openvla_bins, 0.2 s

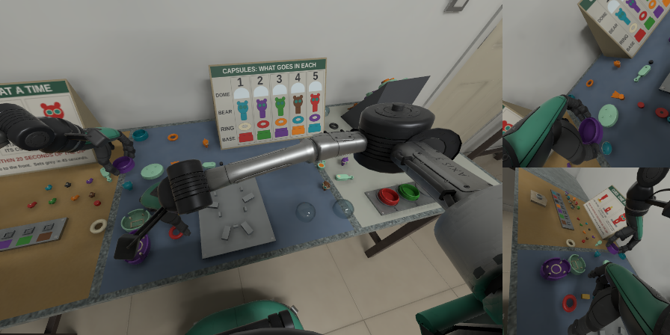R -192 121 446, -4 65 76, -86 -41 31, 65, tips 15 -6 124, 15 103 125, 6 44 74, -10 41 66, -21 39 60. L -353 -15 524, -4 65 76, -10 75 -65, 48, tips 15 -14 124, 24 -76 126, 7 -78 126, -10 -42 58, -22 -41 53. Base. Head -14 42. Camera 492, 3 -65 -76

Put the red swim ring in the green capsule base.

129 129 129 128 128 128 129 128 132 125 129 122 128 128 128 128 128 128 128 128 128 128 128 128 128 128 128 128 89 128 128 128 128 128 128 128 128 128 128 128 128 128 128 128 128 128 128 128 128
